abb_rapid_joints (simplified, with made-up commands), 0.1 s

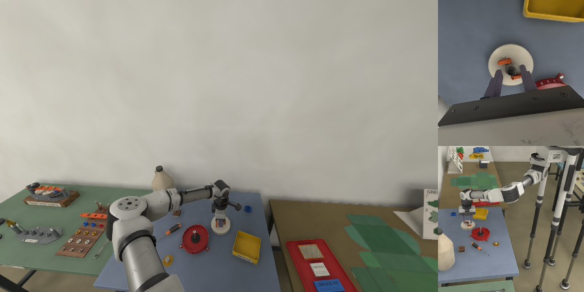R joints -47 88 111 100 -85 -70 39, 732 -15 40, -1 0 -100, -100 6 1, 37. Torso joints 670. Base. Camera 261 -1 749, 87 -1 -49, -1 -100 0
MoveAbsJ [-47.0,88.4,110.7,100.5,-84.7,-70.1,38.9], v10, fine, tool0;
g_MoveTo 37.1;
Set_torso [669.8];
Set_base [0.0,0.0,0.0];

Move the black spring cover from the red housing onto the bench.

MoveAbsJ [-48.7,92.9,107.1,103.5,-89.1,-72.8,39.1], v200, fine, tool0;
Set_torso [666.5];
Set_base [-0.1,0.1,0.0];
